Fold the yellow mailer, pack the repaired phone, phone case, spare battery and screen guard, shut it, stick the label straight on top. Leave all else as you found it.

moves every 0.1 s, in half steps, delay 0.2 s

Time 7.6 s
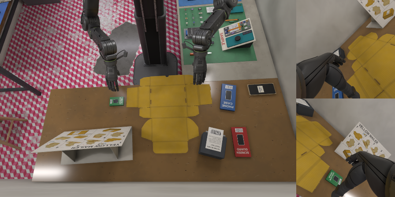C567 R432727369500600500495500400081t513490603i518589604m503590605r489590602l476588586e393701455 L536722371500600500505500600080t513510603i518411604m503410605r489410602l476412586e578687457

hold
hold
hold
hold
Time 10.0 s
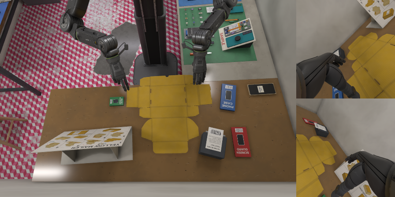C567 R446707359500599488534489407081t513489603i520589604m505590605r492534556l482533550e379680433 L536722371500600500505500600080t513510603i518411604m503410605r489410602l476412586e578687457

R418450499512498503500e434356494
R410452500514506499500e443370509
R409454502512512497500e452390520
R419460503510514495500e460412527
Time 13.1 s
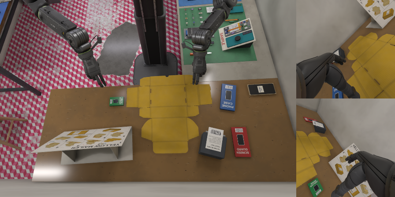C567 R421691358500600499534499406081t513489603i520589604m505590605r492534556l482533550e358636432 L536722371500600500505500600080t513511603i520411604m505411605r492466557l482468553e578687457

L442498493508538503500e496488453
L421496489512554503500e494480435
L407490488512568503500e491470419
L399482489512578503500e490458407
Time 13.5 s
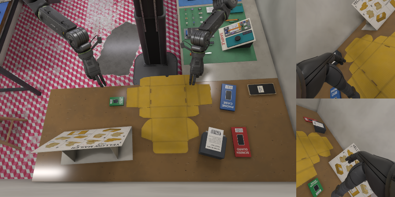C567 R421691358500600499534499406081t513489603i520589604m505590605r492534556l482533550e358637432 L531722370499600503516497599080t513511603i520411604m505411605r491466556l482467551e578686454

L402472492510586503500e491444401
L412464492508590503500e491430397
L429456490506590505500e491416399
L449448484504584504500e492406405
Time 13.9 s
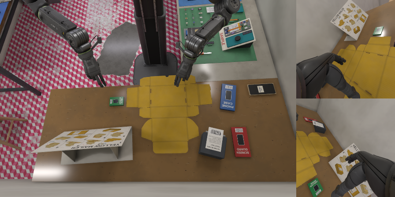C567 R421691358500600499534499406081t513489603i520589604m505590605r492534556l482533550e358636432 L513720368502599510559491580080t513511603i520411604m505411605r492466555l482467551e576677436

L470440477499574506500e493396415
L489434469495564506500e496392429
L505428464493552507500e497394444
L516428459491542507500e498400458
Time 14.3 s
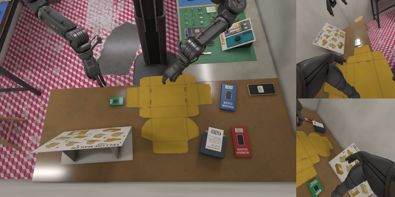C567 R421691358500600499534499406081t513489603i520589604m505590605r492534556l482533550e358636432 L505713365505599511587490548080t513511603i520411604m505411605r492466555l482467551e575666424

L522430458489532509500e499410470
L523436462487522507500e498418476
L523446468490514505500e499438486
L518460477492508503500e499460492
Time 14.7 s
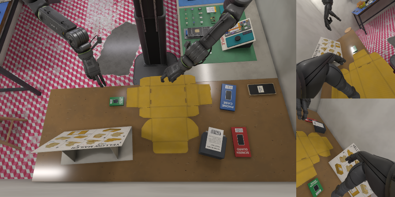C567 R421691358500600499534499406081t513489603i520589604m505590605r492534556l482533550e358636432 L507702359503600505597496524080t513511603i520411604m505411605r492466555l482467551e576649417

Le497478494
L504490496498502502500
hold
hold
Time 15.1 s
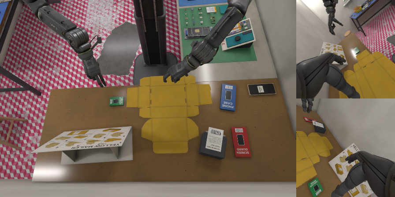C567 R421691358500600499534499406081t513489603i520589604m505590605r492534556l482533550e358636432 L510694354501600500598499517080t513511603i520411604m505411605r492466555l482467551e576640415

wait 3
L500498504
L499496506
hold
hold
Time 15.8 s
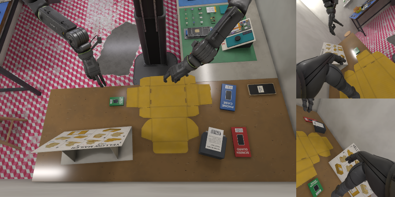C567 R421691358500600499534499406081t513489603i520589604m505590605r492534556l482533550e358636432 L510694354501600499599500517080t513511603i520411604m505411605r492466555l482467551e576640415

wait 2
R502502502 L502502502
R502508502e502510496 L500510502e496510498
R502520502e502522496 L500520502e496522498
R500532502e502534498 L500532502e496534496
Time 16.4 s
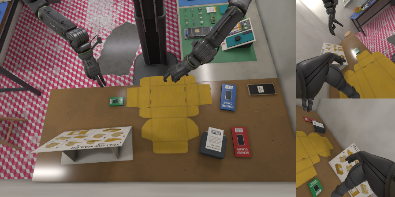C567 R421691358500600499534499406081t513489603i520589604m505590605r492534556l482533550e358636432 L510694354501600499599500517080t513511603i520411604m505411605r492466555l482467551e576640415

R500542502e502546498 L500542502e498546498
R500554502e502554498 L500554502e498556498
R500564502e502562498 L500564504e496562498
R500562502e502558498 L502562504e496560498
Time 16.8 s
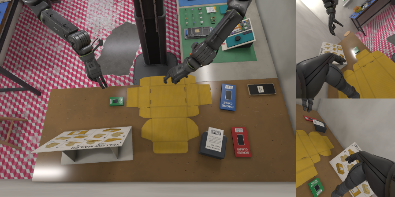C567 R421696358500600499534499406081t513489603i520589604m505590605r492534556l482533550e359641432 L510699354500600499599500517080t513511603i520411604m505411605r492466555l482467551e576644415

R500554502e502552498 L502554502e496552498
R500546502e502546498 L500546502e496548498
R500540504e502542498 L500540502e496542496
R500544504e502546498 L500544504e498548498
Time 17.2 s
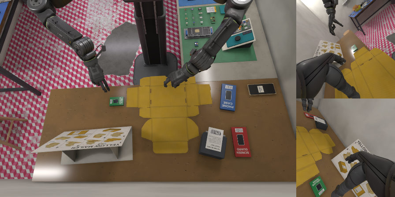C567 R421706358500600500534499406081t513489603i520589604m505590605r492534556l482533550e359650432 L510709354501600499599500517080t513511603i520411604m505411605r492466555l482467551e576654415

R500550502e502550498 L500550504e498552498
R500550502e502554496 L500552502e496554498
R502550502e502552496 L500550502e496552498
R502544502e502548498 L500544502e496548496
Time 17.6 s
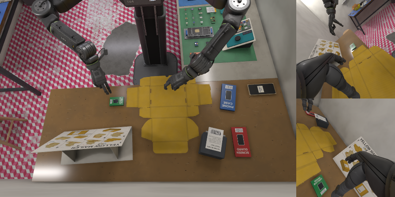C567 R421714358500600500534499406081t513489603i520589604m505590605r492534556l482533550e359658432 L510717354501600499599500517080t513511603i520411604m505411605r492466555l482467551e576662415

R500548502e502550498 L500548504e498550498
R500548502e502552498 L500548502e498552498
R500552502e502556498 L500552502e498556498
R500556502e502560498 L500556502e496560498
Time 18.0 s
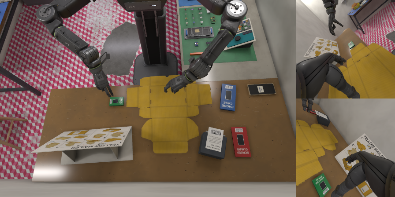C567 R421723358500600499534499406081t513489603i520589604m505590605r492534556l482533550e359668432 L510726354501600499599500517080t513511603i520411604m505411605r492466555l482467551e576672415

R500552502e502554498 L500552502e496554498
R500546502e502546498 L502546502e498548498
R500546502e502548498 L502546502e498550498
R502548504e502552498 L502548502e498552498
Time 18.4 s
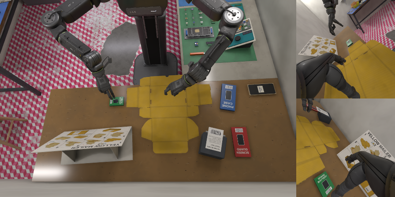C567 R421731358500600499534499406081t513489603i520589604m505590605r492534556l482533550e359675432 L510734354501600499599500517080t513511603i520411604m505411605r492466555l482467551e576679415

R502548502e502552498 L500550502e498554498
R500554502e502556498 L500554502e496556498
R500548502e502550498 L500548502e496550496
R500550502e502552498 L500548502e498552498
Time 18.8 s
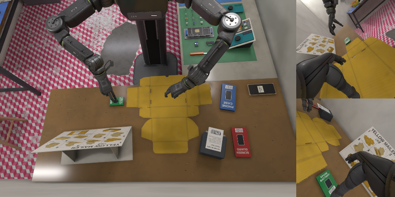C567 R421739358500600499534499406081t513489603i520589604m505590605r492534556l482533550e359683432 L510742354501600499599500517080t513511603i520411604m505411605r492466555l482467551e576687415

R500546502e500552498 L500546504e498552498
R500542502e500552498 L500542504e498552498
R500532502e500540498 L500532502e498542498
R500522502e500528500 L500520502
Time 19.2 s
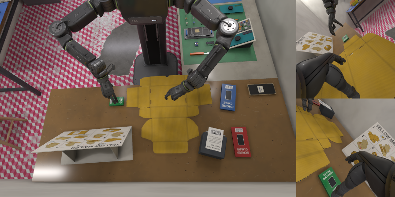C567 R421748358500600499534499406081t513489603i520589604m505590605r492534556l482533550e359694432 L510751354501600499599500517080t513511603i520411604m505411605r492466555l482467551e576698415

Re500512500
hold
hold
R502500502
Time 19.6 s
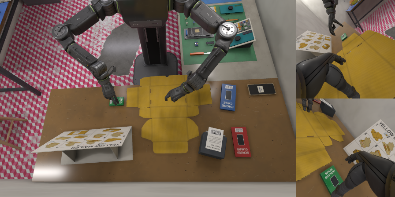C567 R421751358500600499534499406081t513489603i520589604m505590605r492534556l482533550e358697432 L510755354501600499599500517080t513511603i520411604m505411605r492466555l482467551e576700415

hold
hold
R500506502500496500500t500502501i500495501m500498500 L500506502
R498512502500492500500t500507501i500490501m500492500 L500512500
R496518502500488500500t500511501i500486501m500488500 L500518500
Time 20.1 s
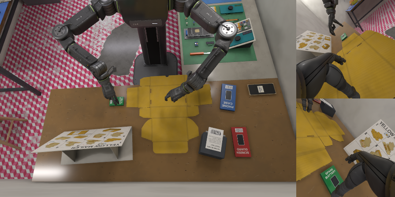C567 R421752358500600499534499406081t513489603i520589604m505590605r492534556l482533550e359697432 L510755354501600499599500517080t513511603i520411604m505411605r492466555l482467551e576700415

R496518500498486500500t500512501i500488500m500488500 L500520500
R496518502498486500500t500512500i500489500m500488500 L500520500
R498518502500486500500t500511500i500489500m500488500 L500520500
R498520502500486500500t500511500i500489500m500488500 L500520500
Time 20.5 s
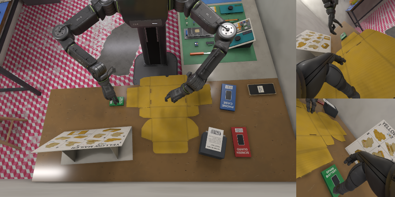C567 R421754358500600499539499408064t513500605i520574606m505578605r492534556l482533550e358698432 L510758354501600499599500517080t513511603i520411604m505411605r492466555l482467551e576701415

R498518500500486500500t500511500i500495500m500489500 L500520500
R498518500500486500500t500509500i500495500m500495500 L500520500
R496518500500488500500t500503500m500496500 L500520502
R498520500500488500500m500499500 L500520502
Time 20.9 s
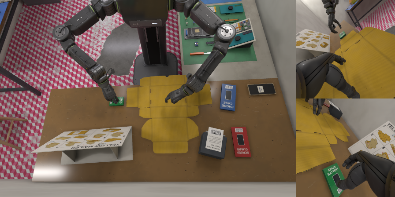C567 R420758358500600499546499411037t513514605i520562606m505563605r492534556l482533550e358699433 L510761353501600499599500517080t513511603i520411604m505411605r492466555l482467551e575703415

R498520500498486500500t500508498i500495499m500494499r500500499l500500499 L500520502
R498518500498486500500t500502500i500500499m500499500l500501500 L500520500
R496518502500488500500i500501500l500501500 L500520500
R498518502500492500500l500500501 L500518500
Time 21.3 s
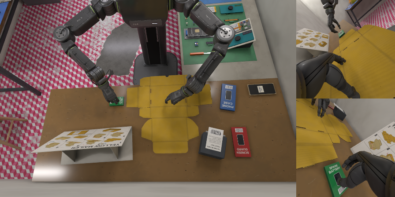C567 R420761357500600499554499416024t513521604i520557605m505558605r492534555l482533550e359701432 L510765353501600499599500517080t513511603i520411604m505411605r492466555l482467551e574705414

R498520502t500499500m500501500 L500516502
R500520502 L500514502
R500520502 L500514502
R500518502 L500514502
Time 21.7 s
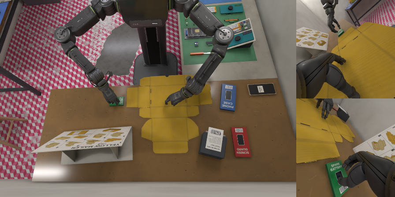C567 R419764357501600499558499418028t513519605i520559605m505559605r492534555l482533550e359702432 L510768353501600499599500517080t513511603i520411604m505411605r492466555l482467551e574707414

R500518502 L500512502
L502512502
hold
hold
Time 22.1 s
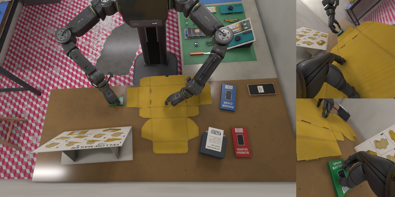C567 R419767357500600499558499418028t513519604i520559605m505559605r492534555l482533551e359703432 L510769353500600499599500517080t513511603i520411604m505410605r492466555l482467551e573707414

hold
R492508501
R478504500 L498510500500500496500m500501502
R452504498
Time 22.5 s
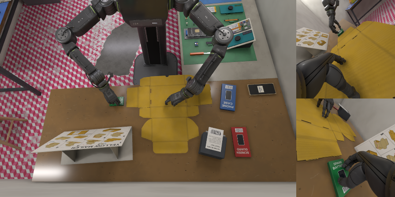C567 R419767358500600499557499418028t512519604i520559605m505559605r492534555l482533551e360703432 L510770353499600499598501517080t513511603i520411604m505410604r492466555l482467551e573708414

R428504498t499498501 L498508502
R410504496 L488508505502496496500
R404504496t498497501 L477508508502492496500
R402504496t497495501e482494527 L469510509502490496500
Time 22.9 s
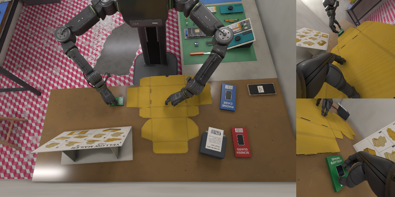C567 R414767357501600499558499418026t514521604i520560605m505559605r492534555l482533551e358703434 L510769353499600498598502517080t513511603i520411604m506410605r492466555l482467551e574708414

R400504495t499499500 L465510511502490496500
R400504495 L463512513502492496500m501493500
R402500496 L461512513502492496500m501490500
R404500498 L463512515502492498500m502489500e483492484
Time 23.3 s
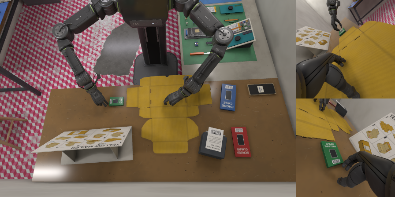C567 R398767356501600499558499418029t512518605i520560605m505559605r492534555l482533551e354702439 L506769354498600498597502523080t513511603i520411604m504418606r492466555l482467551e573708414

R406498498 L463512515502490498500m502488500e483492484
R406500496 L465512513504490498500m502488499
R404500496 L465512513504490496500m502490499
R406498496 L465510513502492496500
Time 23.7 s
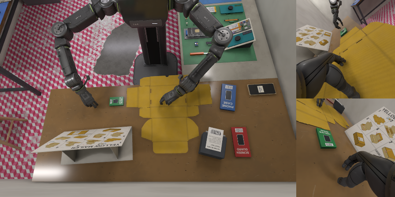C567 R383767355501600499558499418028t513519605i520559605m505559605r492534555l482533551e352703443 L500769355498600498596503528080t513511603i520411604m505413606r492466555l482467551e572707413

R408500496 L465508513502492496500
R428498498 L473508510502494498500t501498501m502499500
R450496498 Lt501497501m502501500
R474482500 Lm501503500
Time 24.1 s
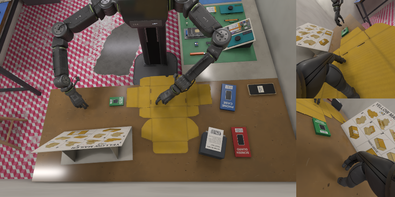C567 R367767354501600499558499418028t513519605i520559605m505559605r492534555l482533551e352705444 L495770357498600498594502533080t512513602i520411604m505404605r492466555l482467551e570706411

R492462501t500498500i500502500m500502500e496480498 Lt502496502m501504501
R523440508t500493500i500508500m500508500 Lm501504501
R557426517t500487500i500513500m500513500 Lt502495502m501505502
R600442527t500484500i500516500m500516500 Lt502495502m501506502
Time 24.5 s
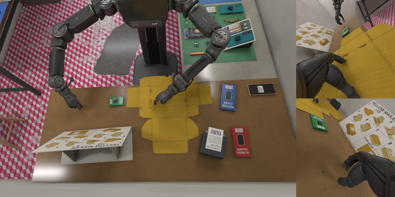C567 R360765354501600499558499418029t513518605i520560605m505560605r492534555l482533551e352704443 L493770357498600499594502535080t512513602i520411604m506405604r492466555l482467551e570706411

R630470533t500482500i500517500m500517500 Lm501507502
R649492537t500482498i500516499m500518500 Lt502495502m501508502
R655504540 Lt502495502m501509502
R657504540i500505499e505492486 Lm501510502
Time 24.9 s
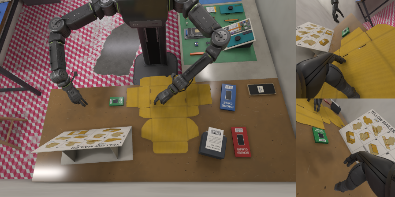C567 R373756357500600499557499418064t512501605i520578606m505578605r492534555l482533551e349699448 L493770357498600499594502535080t512512603i520411604m505405604r492466555l482467551e569706411

R659506540500498498500 Lt502495502m501511502
R659506542 Lt502495502m501511502
R659506540 Lm501511502
R657506542 Lm501511502
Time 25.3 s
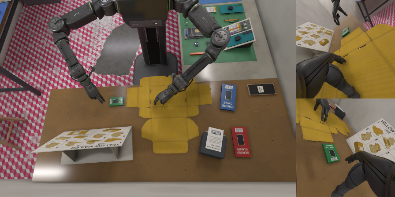C567 R398757364500600499557499418081t512489603i520589604m505590605r492534555l482533551e350698447 L492770357498600499594502535080t513511603i520411604m505407604r492466555l482467551e569706410

R657506540 Lm501511502
R657506540e551516422 Lm501511502
R657506540
R655504540 Lt501496501m500510502
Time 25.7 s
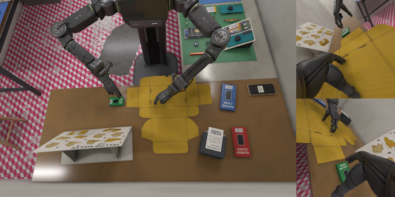C567 R427758371500600499558499419081t512489603i520589604m505590605r492534555l482533551e357701435 L492770357498600499594502535080t513510603i520411604m506409605r492466555l482467551e569705410

R655504540
R655504540
R647506539 Lt500497501
R606504529e581520445 Lm500507502
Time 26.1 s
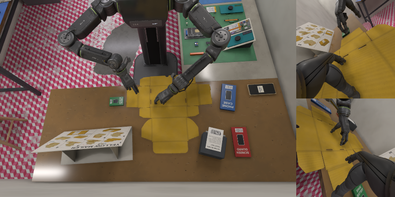C567 R449759377500600499558499418081t512489603i520589604m505590605r492534555l482533551e366704424 L492769357498600498594503535080t513509604i520411604m506412605r492466555l482467551e569706411

R559502517 Lt500498501
hold
Lt500499500
Lm500507502
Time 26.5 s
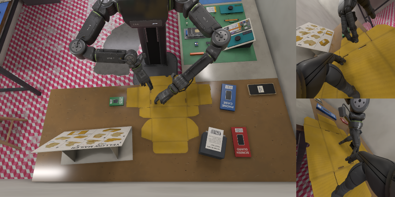C567 R469760382500600499558499418081t512489603i520589604m505590605r492534555l482533551e380708414 L493769357498600499594503535080t513509604i520411604m506411605r492466555l482467551e569705411

Lt500499500m500506501
Lt499500500
Lm500505501
R498500498
Lm500504502
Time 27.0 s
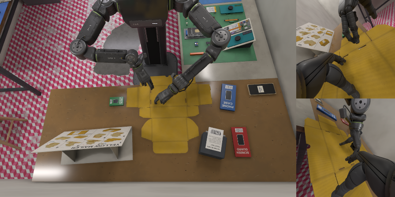C567 R469760382501600499558499419081t512489603i520589604m505590605r492534555l482533551e381708413 L492769357497600498594503535080t513509603i520411604m505412605r492466555l482467551e569705411

Lt500501500
hold
Lt500501499m500504501
Lm500503501
Lt499501499
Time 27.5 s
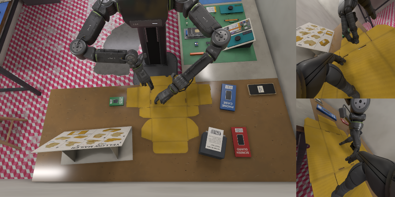C567 R469760382501600499558499419081t512489603i520589604m505590605r492534555l482533551e381708413 L493769357497600498594503535080t513509604i520411604m505412606r492466555l482467551e569705411

Lt500501499
Lm500503501
Lt500500501
Lm500502501
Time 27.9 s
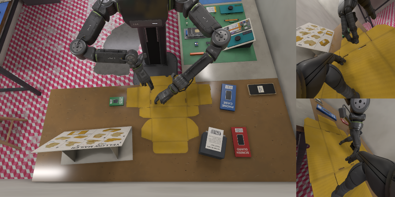C567 R469760382501600499558499419081t512489603i520589604m505590605r492534555l482533551e381708414 L493769357497600498594503535080t513510602i520411604m505411606r492466555l482467551e570705411

hold
hold
hold
Lm500501501
R494500497500502500500t500502501i500498501m500498500 L504508502t500499500i500505501m500503500
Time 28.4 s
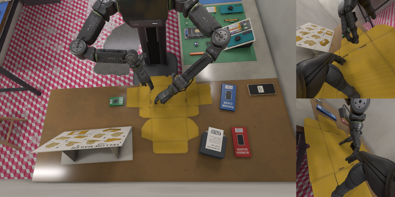C567 R469760382501600499558499419081t512489603i520589604m505590605r492534555l482533551e381708414 L493769357497600498594503535080t513510603i520411604m505411605r492466555l482467551e570705411

R458498480500516500500t500504501l500500499 L530488501502494496500t500493501i500508501m500508500
R409496456500532500500t500519504i499491503m500490501r500500499l500500498 L565464496502486496500t500492501m500511500
R373492439500546500500t500503501i500497501m500497500r500500501l500500499 L603454489500476498500t499493501i500505500m500506500
R355490431500552500500t500513502i500493501m500493500r500501500e433482550 L628456487500468500500i500501500
R351492431500554500500t500494498i500503499m500502499r500500501l500500501e440480549 L644470484500464500500t500482501i500509501m500508500r500500499l501500499
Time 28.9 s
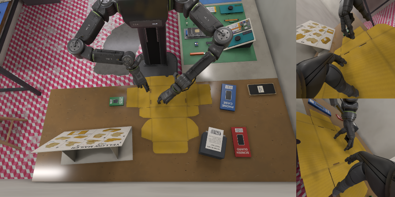C567 R461760377501600499549499413072t512499606i520583606m505584606r492534555l482533549e377708416 L499767356499600499592501539071t513503604i520419605m505420605r492466555l482467551e572704412

R350492427500554502500t500505501i500499500m500496500r500500499 L650478483500464500500t500499500i500501500m500502500r500501500e563484566
R350492427500554502500t500492498i500504499m500503500r500500501 L652480481500464500500t500493500i500504500m500505500r500500499e555482563
R354492429500552502500 L652480481500464500500t500507499i500497499m500498500r500500501
R392494448500538500500 L652480483500464500500
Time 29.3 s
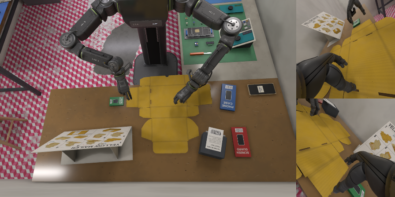C567 R434758364500600500517500401069t512500606i520583606m505582606r492534555l482533550e365704426 L525761353498600499581502558059t512495605i520424606m505423605r492467555l482467550e586700426

R438496473 L652486483500464500500
L646510487500464498500
L633536491500464500500
L595540496500472498500
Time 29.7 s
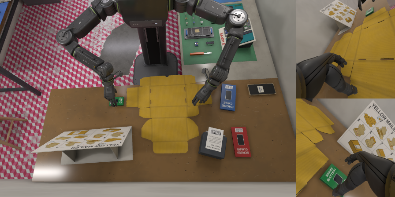C567 R421758357501600500501500400078t512495604i520585606m505585606r492534556l482533550e362703429 L547759351498600499570502572064t512499605i520422605m505422605r492466556l482467550e591699433

hold
hold
hold
hold
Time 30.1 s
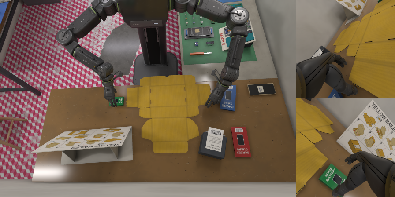C567 R420758357500600500501500400078t512494604i520585606m505585606r492534556l482533550e362703429 L562765350499600499558502581065t512499605i520422605m505422605r492466556l482467550e594701438

L500498502
hold
hold
R494522503t500501500i500499500m500499500 L498508500
R490544503 L498516500
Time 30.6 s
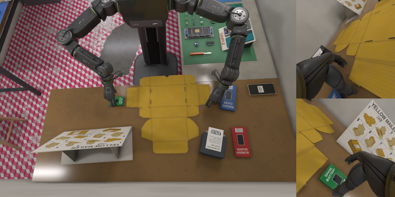C567 R420758357500600500501500400078t512494604i520585606m505585606r492534556l482533550e362703429 L562765350499600498558502581065t512499605i520422605m505422605r492466556l482467550e594701438

R490564503 L498524500
R492566503t500503500i500498500m500498500 L500526500
R496550504t500506500i500496500m500496500 L500524500e493504487
Ri500496500m500496500 L498520502
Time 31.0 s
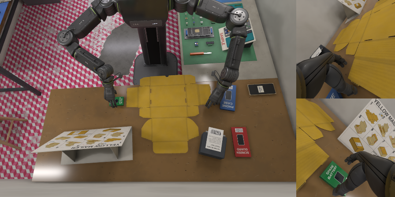C567 R419763357500600500501500400076t512495604i520584606m505584606r492534556l482533550e362706429 L562767350499600499558502581065t512499605i520422605m505422605r492466556l482467550e593701437

Ri500496500m500496500 L498512504
Rt500505501i500498500r500500499
R500500502t501500500m500498500 Lt501499500
Rt500503500i500499500m500498500
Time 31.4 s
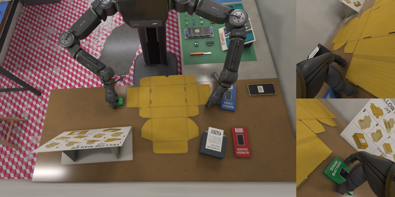C567 R419769357500600500501500400065t512501604i520579606m505580606r492534556l482533550e362709430 L562770349499600498558502581066t512500604i520422605m505422605r492466556l482467550e593702436

Rt500503500i500496500m500495500
Rt500504500 Lt502499500
Rt500504500i500496500m500495500
Rt500501500i500496500m500495500
Rt500499500i500501500m500500499
